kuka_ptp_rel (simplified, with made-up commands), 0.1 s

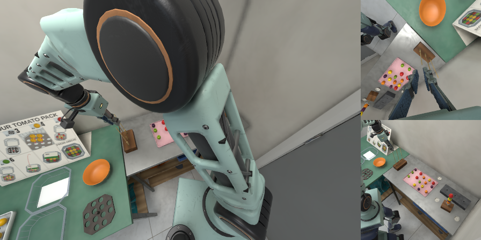R joints -64 27 10 88 -21 63 82, 274 491 280, 26 -1 -97, 0 100 -1, 17. Torso joints 407. Camera -6 146 716, 60 8 -79, 14 -99 0

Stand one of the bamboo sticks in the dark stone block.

PTP_REL {A1 -0.10, A2 0.07, A3 0.03, A4 -0.26, A5 0.00, A6 0.22, A7 0.06}
